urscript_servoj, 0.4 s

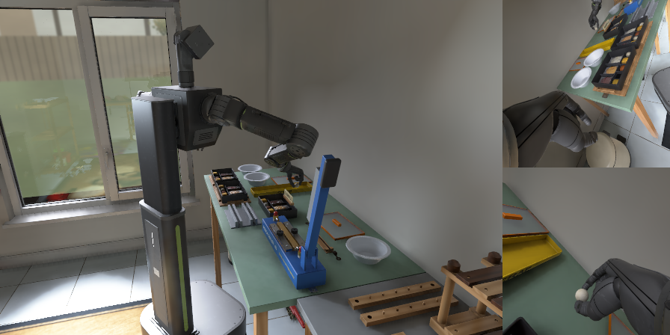R joints 57 65 -100 125 3 -75 108, 445 -289 97, 16 -7 -98, 91 -37 18, 9, tips 12 24 104, 13 55 105, 5 37 60, -8 34 53, -18 33 48. L joints 53 85 -81 85 132 -50 -84, 424 442 140, -1 0 -100, -50 86 0, 5, tips 12 -26 104, 13 -52 106, 5 -36 63, -9 -34 55, -18 -33 50. Torso joints 817. Base. Camera -680 -1140 652, 66 68 -32, 71 -70 -2
servoj([0.9887, 1.1378, -1.7522, 2.1741, 0.0505, -1.3175, 1.8773]) # right
rq_move(226) # right
set_thumb([0.012, 0.024, 0.104]) # right
set_index([0.013, 0.055, 0.105]) # right
set_middle([0.005, 0.037, 0.060]) # right
set_ring([-0.008, 0.034, 0.053]) # right
set_little([-0.018, 0.033, 0.048]) # right
servoj([0.9269, 1.4848, -1.4068, 1.4894, 2.3089, -0.8757, -1.4747]) # left
rq_move(238) # left
set_thumb([0.012, -0.026, 0.104]) # left
set_index([0.013, -0.052, 0.106]) # left
set_middle([0.005, -0.036, 0.063]) # left
set_ring([-0.009, -0.034, 0.055]) # left
set_little([-0.018, -0.033, 0.050]) # left
set_torso([0.817])
set_base([0.000, 0.000, 0.0000])

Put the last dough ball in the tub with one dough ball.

servoj([1.0317, 0.9456, -1.7894, 2.1562, 0.0245, -1.2210, 1.6925]) # right
rq_move(238) # right
set_thumb([0.013, 0.027, 0.104]) # right
set_index([0.013, 0.053, 0.104]) # right
servoj([0.9261, 1.4846, -1.4071, 1.4893, 2.3100, -0.8747, -1.4761]) # left
set_thumb([0.013, -0.026, 0.104]) # left
set_base([0.000, 0.000, -0.0004])
